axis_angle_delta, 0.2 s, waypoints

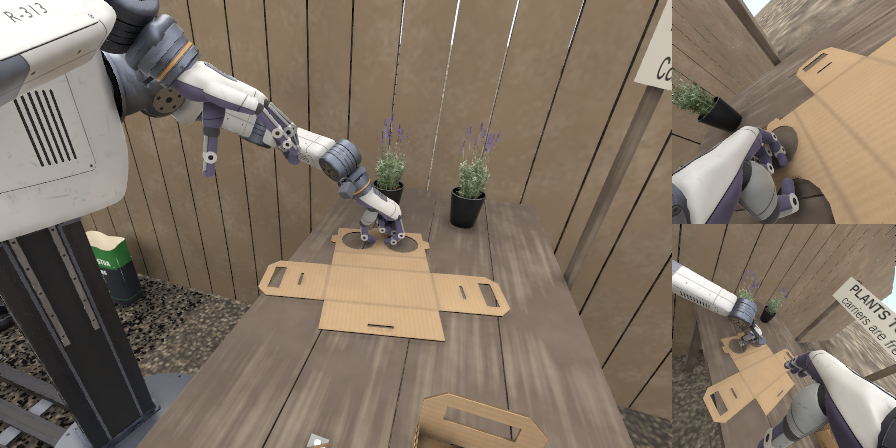R 343 203 1085, 6 9 -99, 55 83 10, 96, tips 15 -12 123, 21 106 124, 4 106 125, -13 107 122, -28 104 102. L 412 511 817, 0 0 -100, -84 -54 0, 9, tips 18 -27 108, 21 -58 109, 6 -44 67, -9 -40 60, -21 -40 54. Base. Camera 715 -102 1241, -51 71 -48, 81 59 2

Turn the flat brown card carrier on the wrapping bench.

right position: 0.0 0.0 0.0; thumb: 0.0 0.0 0.0; index: 0.0 0.0 0.0; middle: 0.0 0.0 0.0; ring: 0.0 0.0 0.0; little: 0.0 0.0 0.0
left position: 2.4 -0.3 0.0; rotation: 0.00 0.00 -1.00 9.0; gripper: 0.0; thumb: -0.1 -0.4 -0.4; index: 0.0 1.2 -0.7; middle: 0.0 0.0 -0.3; ring: 0.0 0.0 -0.2; little: 0.0 -0.1 -0.2
base: 0.0 0.0 0.0
